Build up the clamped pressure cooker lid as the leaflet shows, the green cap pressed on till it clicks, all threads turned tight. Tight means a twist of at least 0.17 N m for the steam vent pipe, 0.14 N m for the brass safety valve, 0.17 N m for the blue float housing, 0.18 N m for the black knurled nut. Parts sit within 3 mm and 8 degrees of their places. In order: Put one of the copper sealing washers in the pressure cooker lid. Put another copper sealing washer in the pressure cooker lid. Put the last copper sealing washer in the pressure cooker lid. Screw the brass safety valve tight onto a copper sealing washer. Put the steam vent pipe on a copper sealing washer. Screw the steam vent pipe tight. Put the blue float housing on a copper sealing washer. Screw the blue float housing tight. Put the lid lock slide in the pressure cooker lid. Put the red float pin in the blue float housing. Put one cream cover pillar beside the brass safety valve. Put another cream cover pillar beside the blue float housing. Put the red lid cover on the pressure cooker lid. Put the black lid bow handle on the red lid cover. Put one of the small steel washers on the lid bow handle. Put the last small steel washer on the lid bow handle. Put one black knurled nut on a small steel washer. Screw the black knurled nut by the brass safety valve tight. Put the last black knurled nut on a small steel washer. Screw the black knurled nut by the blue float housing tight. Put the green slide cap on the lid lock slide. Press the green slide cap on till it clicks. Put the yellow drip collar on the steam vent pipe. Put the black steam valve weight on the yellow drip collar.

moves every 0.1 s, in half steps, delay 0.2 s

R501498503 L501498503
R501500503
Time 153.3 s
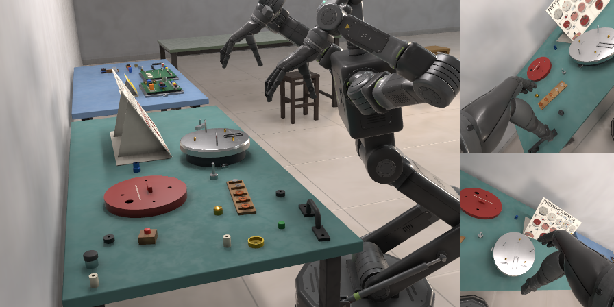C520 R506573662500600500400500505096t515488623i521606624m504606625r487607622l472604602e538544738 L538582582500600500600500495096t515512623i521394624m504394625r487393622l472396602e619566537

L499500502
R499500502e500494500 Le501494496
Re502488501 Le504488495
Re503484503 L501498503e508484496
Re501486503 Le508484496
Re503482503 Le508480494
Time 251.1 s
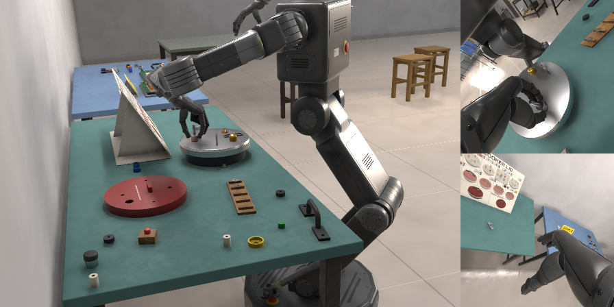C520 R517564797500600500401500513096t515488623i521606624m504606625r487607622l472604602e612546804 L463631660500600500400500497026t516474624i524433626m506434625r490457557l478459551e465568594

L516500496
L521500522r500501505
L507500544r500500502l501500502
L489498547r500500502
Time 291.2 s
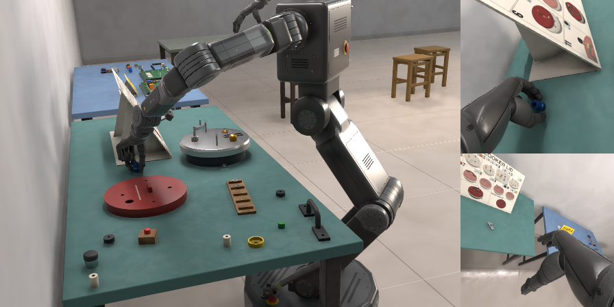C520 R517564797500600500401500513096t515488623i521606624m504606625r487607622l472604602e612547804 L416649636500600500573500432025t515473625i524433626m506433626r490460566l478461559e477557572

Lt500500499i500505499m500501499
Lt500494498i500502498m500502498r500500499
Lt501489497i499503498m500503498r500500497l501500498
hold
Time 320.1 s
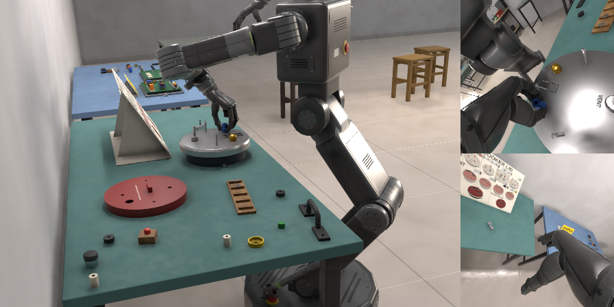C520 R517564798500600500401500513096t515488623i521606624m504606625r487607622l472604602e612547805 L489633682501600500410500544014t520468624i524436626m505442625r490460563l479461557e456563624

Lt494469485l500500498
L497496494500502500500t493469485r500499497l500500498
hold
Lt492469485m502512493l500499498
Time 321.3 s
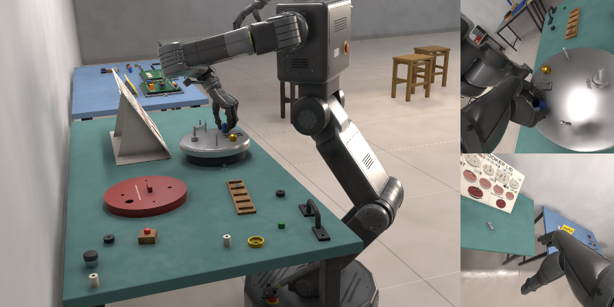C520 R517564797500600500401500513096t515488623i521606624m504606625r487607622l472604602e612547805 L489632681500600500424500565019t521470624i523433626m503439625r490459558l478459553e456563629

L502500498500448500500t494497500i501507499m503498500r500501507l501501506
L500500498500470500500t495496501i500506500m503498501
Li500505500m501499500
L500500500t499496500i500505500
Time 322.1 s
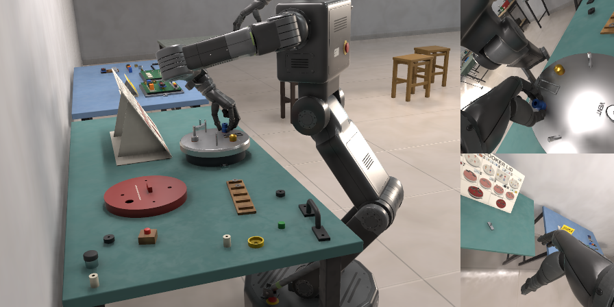C520 R517564797500600500401500513096t515488623i521606624m504606625r487607622l472604602e612546804 L489632681500600500404500529022t515470625i524436626m506430625r490460566l479461559e456563620

L502498498500566500500t504467485i497519493m499514494e496494559
L502498500500578500500t504466484i497520493m499513495r500500497l501500497
L502496498500582500500t501467484m500511495r500500497
L502496496500582500500t498468484i498522492r500500497l500499498e500486558
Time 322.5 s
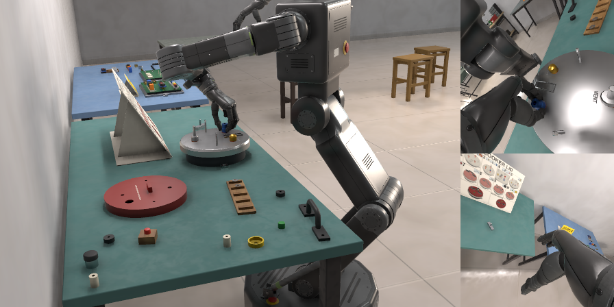C520 R517564797500600500401500513096t515488623i521606624m504606625r487607622l472604602e612546804 L488632681500600500414500551016t518467624i524436625m506436623r491460563l479460557e456563625

L499496494500570500500i498523491m501508496r500500497l500500498
L498496496500540500500t494468484l500500498
Lt493469485i496520492m501509496r499499498l500499498
hold
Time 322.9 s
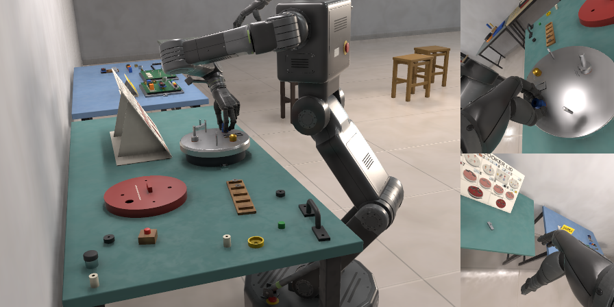C520 R517564798500600500401500513096t515488623i521606624m504606625r487607622l472604602e612547805 L489633682500600500452500588013t523465623i525436626m505438623r491460560l479460554e456561637

Lt491470485r500499498l500499498
Lt493473488i496517494m501507497r500499499
L497494494t496489496i498507498m501503499l501500500
L497492494t500501500i500499500m500499500r500501501l500500501
Lt500501500m500499500r500501501
L498494496500498502500t500501500i500498500m500499500
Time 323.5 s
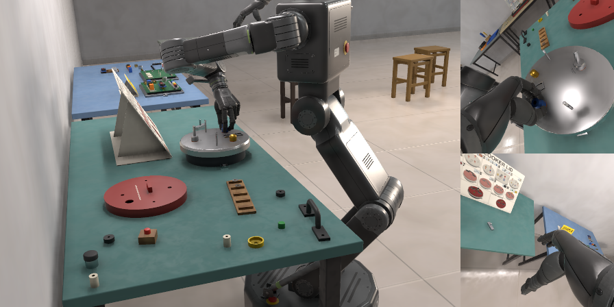C520 R517564798500600500401500513096t515488623i521606624m504606625r487607622l472604602e612547805 L489633682501600500457500590013t523465623i525436626m505438623r490459557l479459551e456561638

L500498498500468500500t500501500i500497500m500499500
L500498500500428500500t499504500i500495500m500496500r500500501
L500500498500402500500t495508500i499496500m501493500r500500502l500500502e497506432
L500500496500396500500t494507500m501493501r500499504l501502505
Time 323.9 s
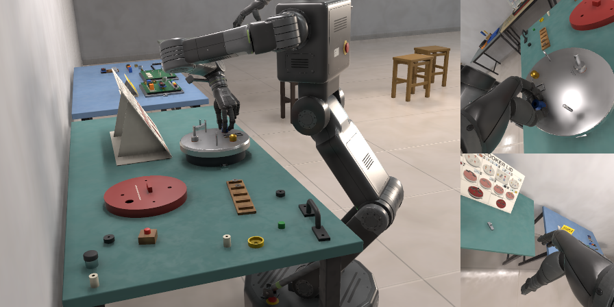C520 R517564797500600500401500513096t515488623i521606624m504606625r487607622l472604602e612547804 L489632681500600500451500587019t523469624i525434626m505435624r490460558l478459552e456561637

L500498498500394500500t495504500m501497501r500500504
L502498498502396500500t496499501i499503500r500500506l501501505
L502500498502428500500t498496501i499506500m501504501
L500500498502468500500i499506500l500500502
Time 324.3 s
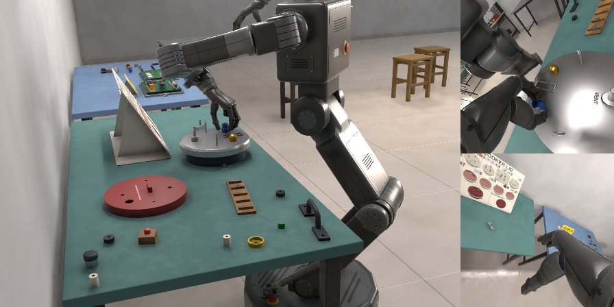C520 R517564797500600500401500513096t515488623i521606624m504606625r487607622l472604602e612547805 L488632681500600499406500535032t517476624i524430626m506428625r490459562l479461557e456563621

L500502500t499494500i500506500m500505500
L500502500t499495500i500501500m500506500
L500500498500500500500t500497500m500505500
L500498498500502500500t500500499m500505500
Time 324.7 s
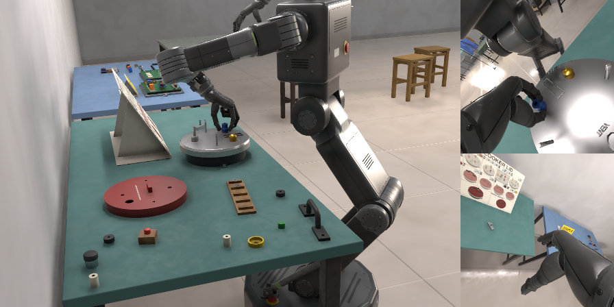C520 R517564797500600500401500513096t515488623i521606624m504606625r487607622l472604602e612547804 L489632681500600500400500503023t515472625i524435626m506432625r490460566l479461560e457564613

L500498498500524500500m500505500e495492525
L500498498500554500500t500498499i500503499m500501499
L500498498500574500500t501486497i499508498m500505498r500500499l500500499
L500498498500580500500t503474492i498514496m500510495r500500497l500500497
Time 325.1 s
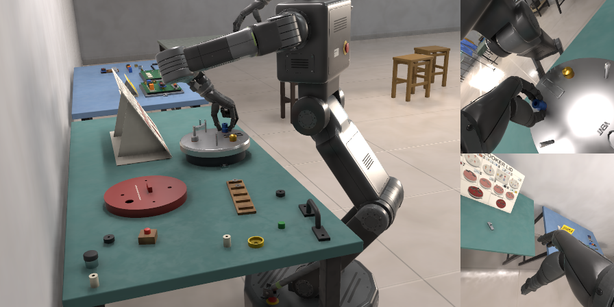C520 R517564797500600500401500513096t515488623i521606624m504606625r487607622l472604602e612547804 L489632681500600500400500509020t515471624i524435626m506438626r490460566l479461560e457563614

L498498498500582500500t503470489i498516495m499513494l501500497e496492571
L498498496500578500500t501468486i497518493m499514493r500500497
L497498494498556500500t500467484i497521492m500515492r500500497l501499498
Lt500466483i497522491l500500498
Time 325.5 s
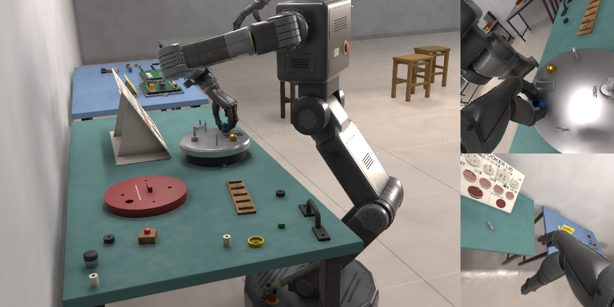C520 R517564798500600500401500513096t515488623i521606624m504606625r487607622l472604602e612546804 L489632682501600501419500558015t518467624i524435626m506440625r490460563l479461557e456563628

Lm500512493r500500497l500500498
L493496491500500502500t497466483l500500498
Lm499512494r500499497l500499498
L493496493
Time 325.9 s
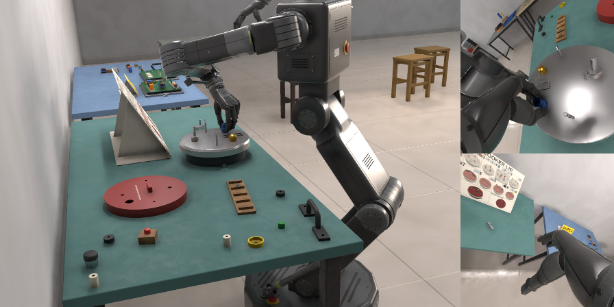C520 R518564798500600500401500513096t515488623i521606624m504606625r487607622l472604602e612547805 L490633682501600500435501576013t520467624i525435626m506442624r490460560l479461555e456563633

Lt497478492i498513496m500507497r500500499l500500499
L493494493t500496499i500502499m500501499r500501501l500501501
L493492493t500501500i500499500m500499500
Lt500501500i500499500m501498500r500500501
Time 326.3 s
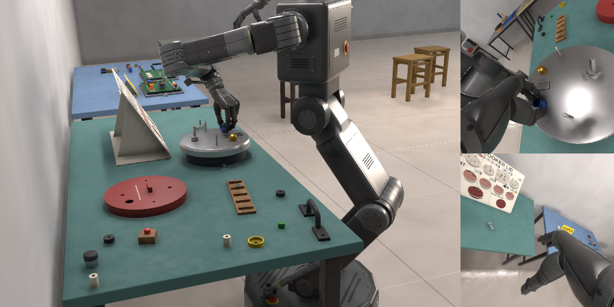C520 R517564798500600500401500513096t515488623i521606624m504606625r487607622l472604602e612547805 L489632682501600500436501576014t519467624i524435626m505442624r491459558l479460553e456563633

L498496496500484502500t501501499i500498500m501499499
L498498498500448502500t501501500i500497500m500500499
L498498498500414502500t499507500i500494500m500495499r500500502l500500502e500504432
L498498496500398500500t497507500i499497500m501493500r500501503l500500504
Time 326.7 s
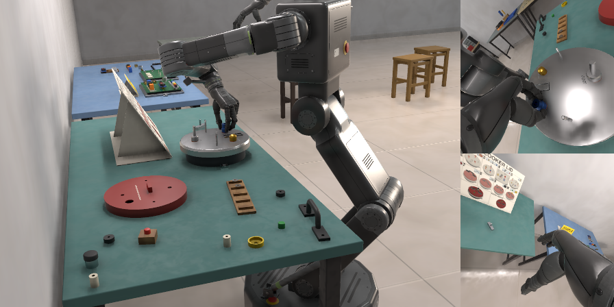C520 R517564797500600500401500513096t515488623i521606624m504606625r487607622l472604602e612547805 L489632681500600500431500572021t519471624i525433626m506437625r491460559l479461554e456562632

L500498498502396500500t497505500i499500500m501493500e508500409
L502500498502396500500t498501500m501497501r500500502l501500503
L502498500502410500500t498494500i500506500m500504501r499499504l501500502
L502500498502446498500i500506500l500500502
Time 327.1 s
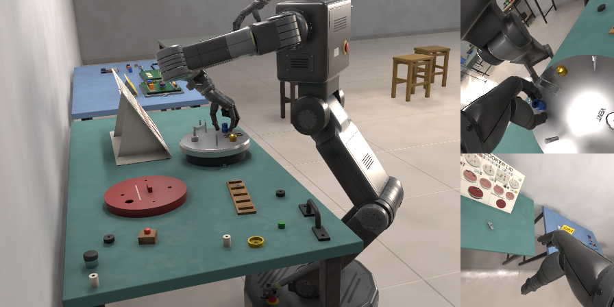C520 R517564797500600500401500513096t515488623i521606624m504606625r487607622l472604602e612546804 L488632681499600500401500513033t516477625i524430626m506429625r491461562l478461557e457563618

Lt499494500i500507500m500506500
Lt500495500i500507500m500506500r500500501
L500500500500500500500t500501500i500502500m500506500
Lt500501500m500506500
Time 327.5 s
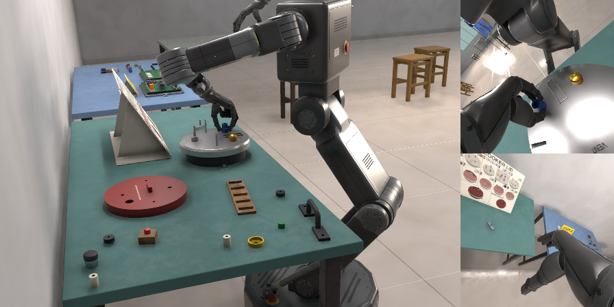C520 R517564797500600500401500513096t515488623i521606624m504606625r487607622l472604602e612546804 L489632681500600500402500481021t515471625i524436626m506435626r490460566l478461560e459564606

L500498498500512500500t500494498i499506498m500503498
L498498498500540500500t502479494i498513496m500508495r500500498l501500498e488492540
L498498498500566500500t503470489i497517494m499513493r500500497
L498498498500578500500t503471489i497518494r500500497l501500497
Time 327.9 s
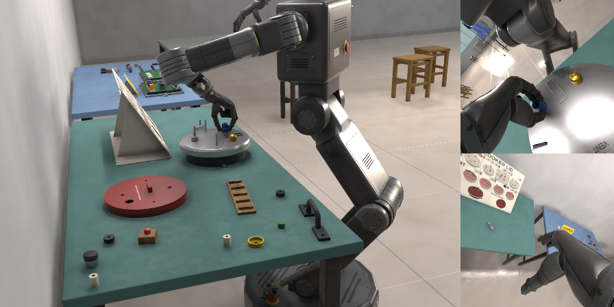C520 R517564797500600500401500513096t515488623i521606624m504606625r487607622l472604602e612546804 L489632681500600500401500486018t515471624i524438626m506439626r490460566l478461560e459564607

L498496498500580500500t502469486i497521492m499513493r500500497
L498496496500580502500t500466484i496524490m500514493r500500497l501500497
L500496496500568502500t497466484i495525490r500500497e497492561
L497496494498540502500r500500497l500500498
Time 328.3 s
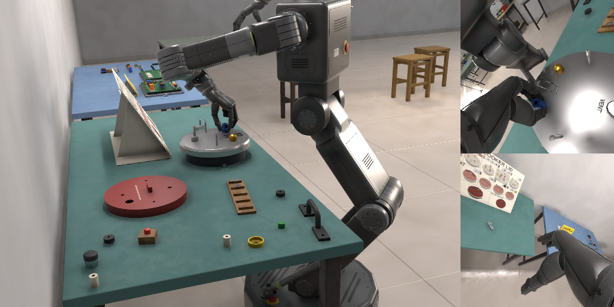C520 R517564798500600500401500513096t515488623i521606624m504606625r487607622l472604602e612547805 L489633682501600500408501539013t521467624i525437626m505442624r490460562l479461556e456564620

Lt492467484r500499497l500500498
Lt490467484i493525489l500500498
hold
Lt491471487i491520492m500509495r500499499l500499499
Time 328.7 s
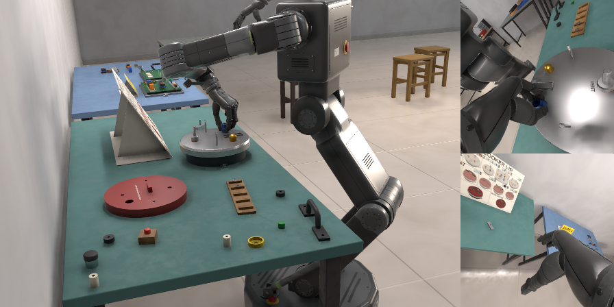C520 R517564798500600500401500513096t515488623i521606624m504606625r487607622l472604602e612546805 L489633682501600500420500560011t525466624i528437626m505444624r490460558l479461553e456563628

L497494492t495488496i493507498m501505498
Lt501501500i499498501m501501500r500500501l500500501
Lt501502500i499498500m501500499r500501501
L499494492t501503500i499498500m501499499
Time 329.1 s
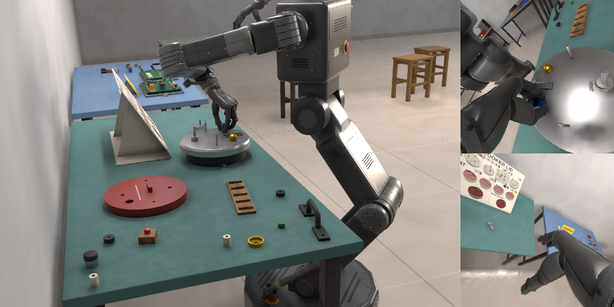C520 R517564798500600500401500513096t515488623i521606624m504606625r487607622l472604602e612546805 L489632682501600500420500560011t523466624i530438626m504442625r490459557l479460552e456563628

L499494492t500503500i499498500m501498499
Lt499504500i499496499m501496499
Lt495509500i498491499m501490500r500500503l501501502
Lt493509500i498492499m502488500r500500504l500501504
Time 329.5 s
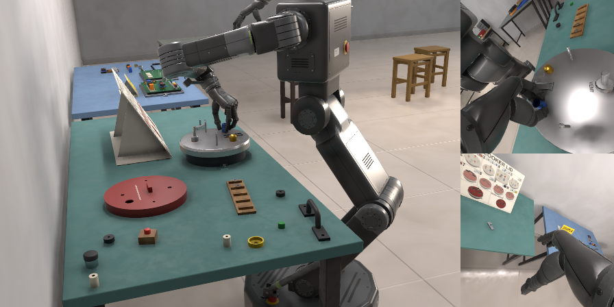C520 R517564797500600500401500513096t515488623i521606624m504606625r487607622l472604602e612546805 L489632681500600500420500560018t524470624i530435626m505438625r491460558l478460553e456562628

Lt494506501i497496500m502489501r500501503
Lt496502500i496500500m501497500r500500502l500500503
L502498500500488500500t497498500i496502500m500500501r499500504l501500503
L500498498500460500500t499491498i498505499m499504499r499499503l501499501
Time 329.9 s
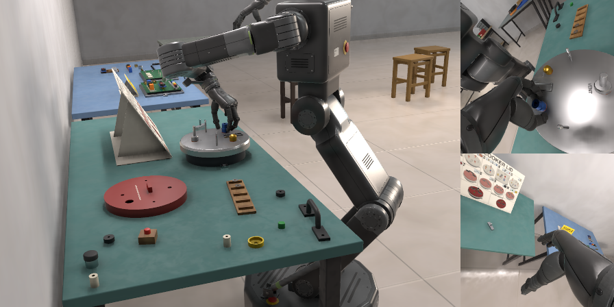C520 R517564797500600500401500513096t515488623i521606624m504606625r487607622l472604602e612546804 L488632681500600500420500560038t518479624i527427625m507425625r491460562l478461557e456562628

L500498496502434500500t499498500i499503500m500503500r500500503l500500501
L500500496502422500500t500496499i500503499m500503499r500500501e504500429
L502500498502420500500t499503501i500499500m500500501
L500498498500420500500t500498500i500501500m500501500
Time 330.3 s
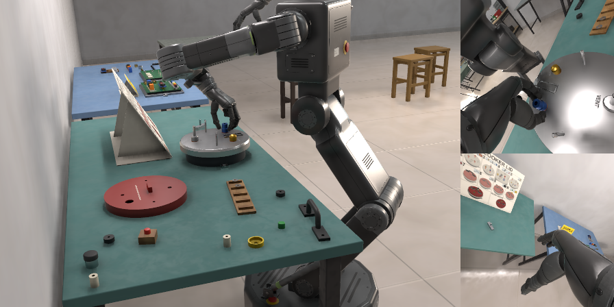C520 R517564798500600500401500513096t515488623i521606624m504606625r487607622l472604602e612546804 L489632681500600500405500533029t516474624i524431625m506429625r490460566l479461559e456563622

L500498498500430500500t500490498i499505499m500505498r500499498l501499498
L500502498502460500500t500498500i500502500m500504500r500499500l501500500
Lt500499501i500502501m500503501r500500501
L502502500t500505501i501497501m500503501l500500501
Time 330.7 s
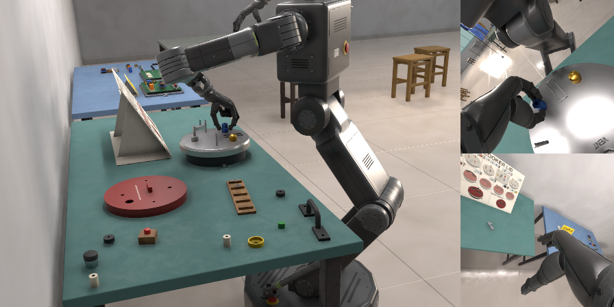C520 R517564797500600500401500513096t515488623i521606624m504606625r487607622l472604602e612547804 L488632681500600499402500482022t515470623i523434624m506432624r490460565l479461558e458563608

Lm500504500
Lm500505500
L500498496500504500500i500499500m500505500
L500498496500512500500m500505500
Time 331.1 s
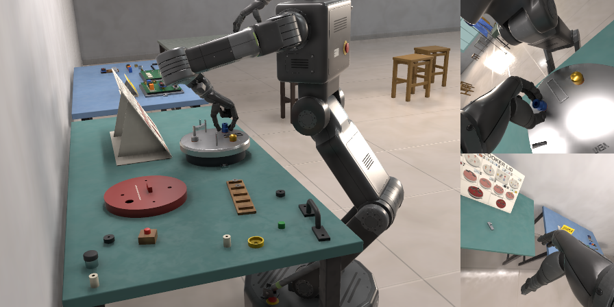C520 R517564797500600500401500513096t515488623i521606624m504606625r487607622l472604602e612547804 L489632681500600500402500481026t515474624i524431625m506436625r490460566l479461560e459564607

L500498498500516500500t501493499i499504499m500503499r500500499
L498498498500512500500t502479494i499511497m499509495r500500497l500500498
Lt503467487i498516495m499515492l501500497
Lt502473489i498512496r500500497
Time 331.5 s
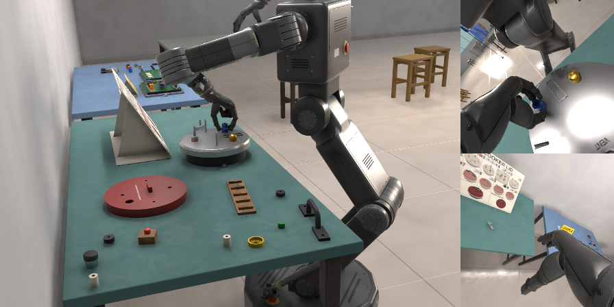C520 R517564797500600500401500513096t515488623i521606624m504606625r487607622l472604602e612547804 L489632681500600500401500488020t515472624i523433625m506439626r490460566l479461559e458564608

Lt502480493i499509498m500512494r500500497l501499497
L502496498500502500500r500500497
L502496498500526500500t502476491i499510497m499514493r500500497l500500498e493492527
L500496496500552500500t503472488i498512496m499515492r500500497l500500498
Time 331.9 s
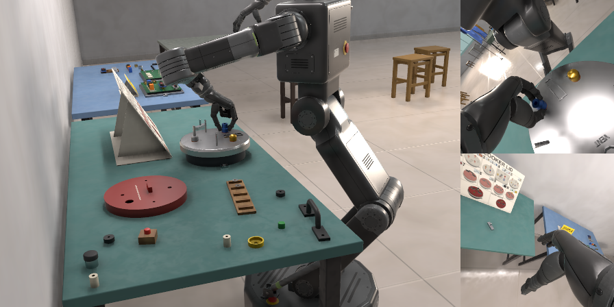C520 R517564797500600500401500513096t515488623i521606624m504606625r487607622l472604602e612547804 L489632681500600500401500489016t516469623i524436624m506440625r490460562l479460555e458564609

L500496496500550500500t503469486i498514495m499516492l500500498
Lm500515492r500499498l500499498
Lt501470486r500499498l500499498
L499496494i498515494m501512493
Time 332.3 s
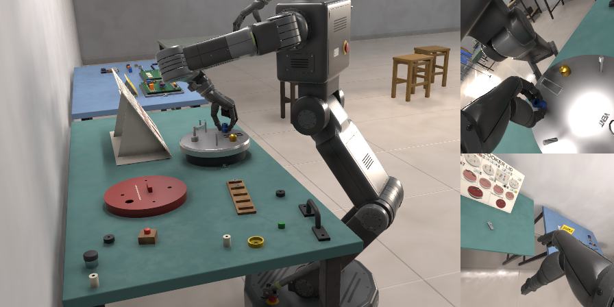C520 R517564798500600500401500513096t515488623i521606624m504606625r487607622l472604602e612546804 L489633682501600500401500516014t517468623i523436625m504442624r490460559l479460553e457563616

hold
L499496492498508500500r499499499l500499499
L499496492498524502500
L499496492498532502500
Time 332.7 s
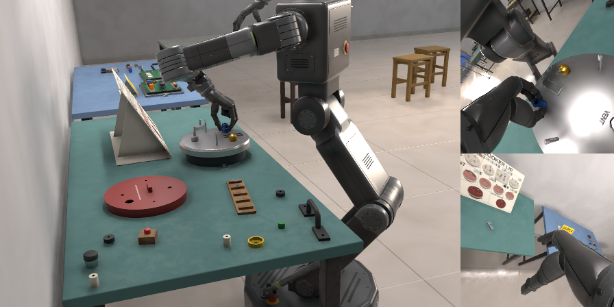C520 R517564798500600500401500513096t515488623i521606624m504606625r487607622l472604602e612547805 L489633682501600501401501517014t518468623i523435624m505442624r490459557l478459551e457564616

Lt498471487i498516495m500512494r500498499
hold
L499494490500502500500
hold
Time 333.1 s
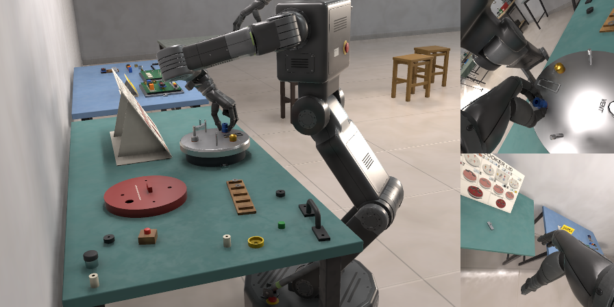C520 R517564798500600500401500513096t515488623i521606624m504606625r487607622l472604602e612547805 L489633682500600500405500531014t519467623i523434624m506443624r490457556l478458551e456564620

Lt496471486i498517494m500511494
L499496490498502502500
L499496490498514502500
L499496490498528502500t496471487
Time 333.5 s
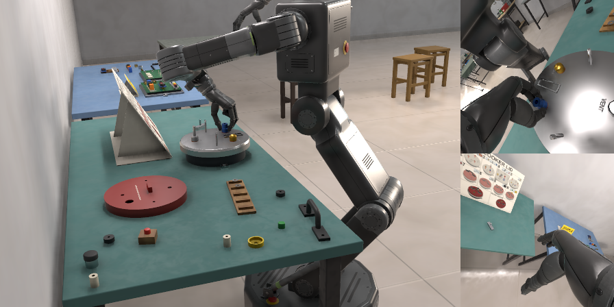C520 R517564798500600500401500513096t515488623i521606624m504606625r487607622l472604602e612547805 L489633682501600501405501531014t519467623i523434625m506443624r490457555l478458550e456564620

L499496490498528502500
hold
Lt505473488i499522492m499512495
Lt511483492i499518494m499512494
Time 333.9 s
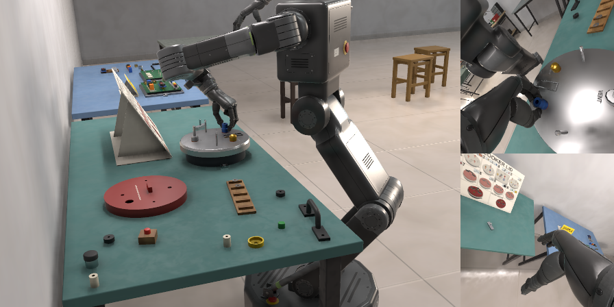C520 R517564798500600500401500513096t515488623i521606624m504606625r487607622l472604602e612547805 L490632683501600500410500545003t507458619i522435624m506446623r490457555l478458550e456564624

Li498518494m499513494
Lt511486494i497515495m500512494r500500501l500500501
L487498493t509498500i498507497m500503497r500501504l501502502
Lt505516506i499497500m499492500r500503508l500501504
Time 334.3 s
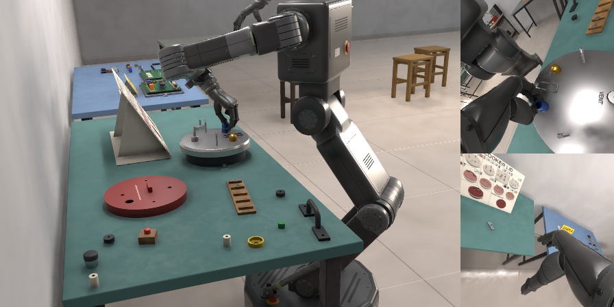C520 R518564797500600500401500513096t515488623i521606624m504606625r487607622l472604602e612547805 L490632682501600500411500545000t507451617i524439624m508446624r490457555l478458550e456564624

L489496491t504524507i500492501m500485501r500502505l501502507
L489496493500486500500t505526507i500492501m500484502l501501506e499490488
L495500494500456500500t510520504m500489501r500500502e502496462
L500500498502430500500t507507501i500499500m500497500l500500502
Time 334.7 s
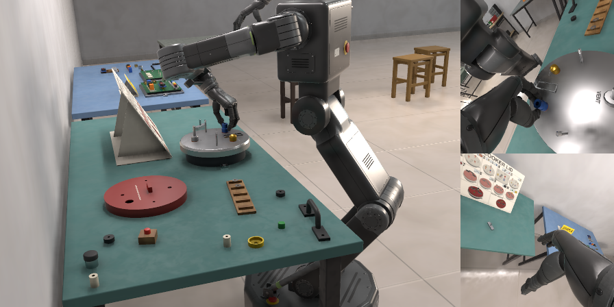C520 R517564797500600500401500513096t515488623i521606624m504606625r487607622l472604602e612547805 L489631681500600500411500545020t508469623i523433625m506435625r490459562l479460557e456563624

L502498498500418500500t503499500m500501500r500500502
L502498500500416500500t500496499r500500502e514496424
L502498498500414500500
L500498498502416502500
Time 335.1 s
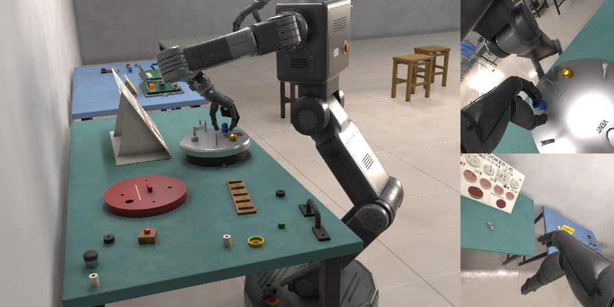C520 R517564797500600500401500513096t515488623i521606624m504606625r487607622l472604602e612546804 L488632681500600499400500499034t516478625i523430626m506429626r490459564l478461559e457563613

L500498498502416500500
L500500498502428500500t500496500i500505500m500505500
L500502498502458500500m500506500e512494466
L500502498t500496500i500505500m500506500
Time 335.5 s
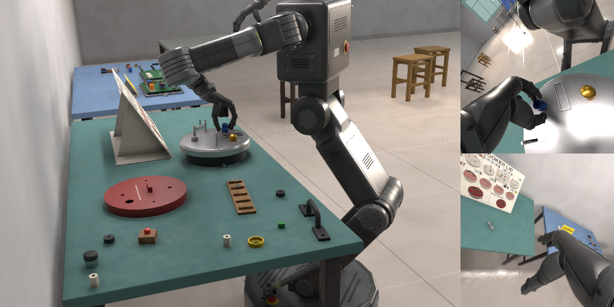C520 R517564797500600500401500513096t515488623i521606624m504606625r487607622l472604602e612546804 L489632681500600500418500443032t515476624i523430625m506430626r490460566l479461560e461562598

L500502498t500496500i500506500m500506500
Lt500496500i500505500m500506500
Lt499501500i500501500m500506500
L500498498500502500500t500496499i500504499m500502499
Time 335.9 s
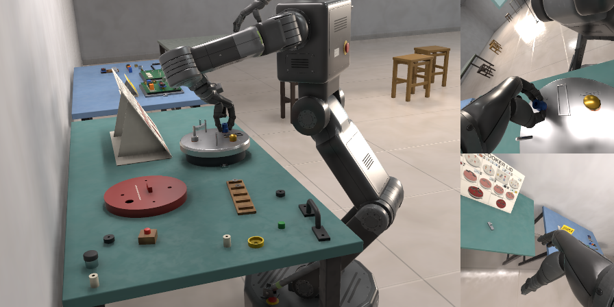C520 R517564797500600500401500513096t515488623i521606624m504606625r487607622l472604602e612546804 L489632681500600500425500434020t516472624i524436626m506438626r490460566l479461560e463562594

L500498498500508500500t501481494i498511496m499508495r500500498l500500498
L500498498500510500500t503470488i498516494m499513492r500500497
L500498498500508500500t503473490i498515495m499512494r500500497l501500497
Lr500500497
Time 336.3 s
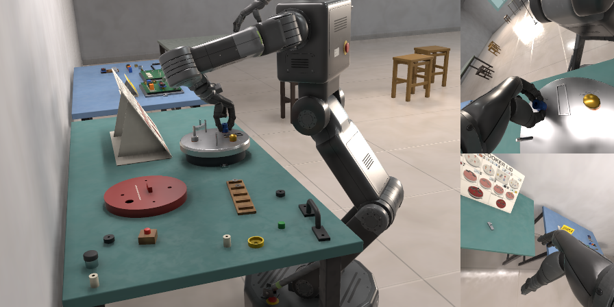C520 R517564797500600500401500513096t515488623i521606624m504606625r487607622l472604602e612546804 L489632681500600500423500436017t515471624i524438626m506440625r490459564l478461559e463562594

Lt502473490i497515495m500512495r500500497l501499498
L500496500m500512494r500500497l501499498
Lt503472489i496515494m500513494r500500497l500500498
Lt503471488l500500498
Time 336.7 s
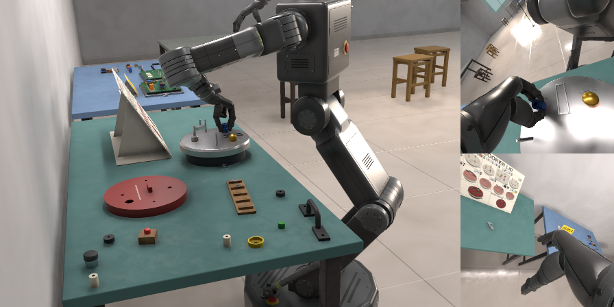C520 R517564797500600500401500513096t515488623i521606624m504606625r487607622l472604602e612546804 L489632681500600500421500438015t516470624i525439626m506441625r490460561l479460556e462562595

Lt503470488i496516494r500499497l500500498
Lt503470487l500499498
L500494498t503469487i497517493m500514493l500499498
Lt503468486r499499499
Lt504467485i496519492m500515492l500499499
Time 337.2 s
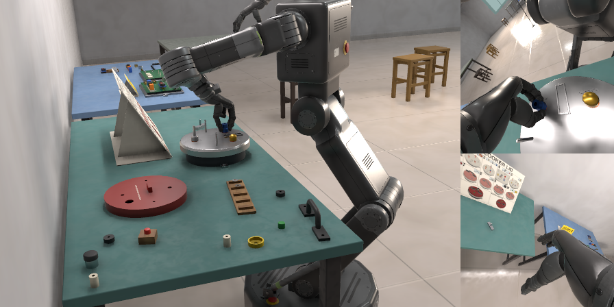C520 R517564797500600500401500513096t515488623i521606624m504606625r487607622l472604602e612546804 L489632681500600500421500438015t516470624i524439626m505441625r490459557l479459552e462562595

Lt504465483i495519492m499516491r500498499
L500494498500502500500
L500494500500526500500t504465484
L500494502500556502500
L500494502500552502500
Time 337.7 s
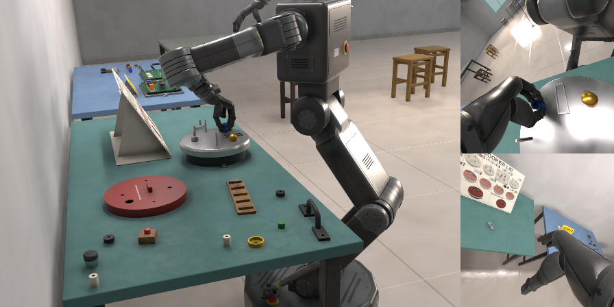C520 R517564797500600500401500513096t515488623i521606624m504606625r487607622l472604602e612546804 L489632681501600500420501440014t515469624i523439625m503441625r490457556l478458551e463562595

L500494502500528500500
Lt499466484i497521491m503513493
hold
hold
